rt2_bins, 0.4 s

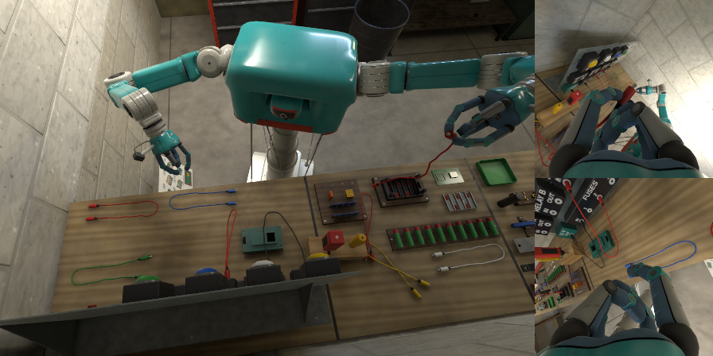R 432 -281 1109, 43 43 -79, -73 -35 -59, 0, tips 0 22 80, 15 0 123, 0 -8 98, -15 0 123. L 414 329 1439, 53 -79 -31, 17 -26 95, 0, tips 0 -22 80, 12 0 123, 0 8 98, -10 0 122. Base. Camera 755 34 1860, -41 -6 -91, -17 98 1

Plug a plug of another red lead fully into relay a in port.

0 128 128 128 128 128 128 255 128 128 128 128 128 128 128 128 128 128 128 128 138 132 135 128 128 144 255 128 128 128 128 128 128 128 128 128 128 128 128 128 128 128
